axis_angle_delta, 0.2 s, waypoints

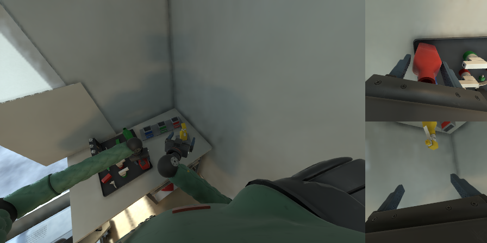R 491 -130 348, 77 -52 -36, 56 83 0, 110. L 543 136 98, 0 0 -100, -5 100 0, 70. Base. Camera 134 -20 901, 63 -19 -75, -29 -96 0

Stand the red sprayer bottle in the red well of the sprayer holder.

right position: 0.0 0.0 0.0
left position: 0.1 0.0 0.0; gripper: 5.6
base: 0.0 0.0 0.0
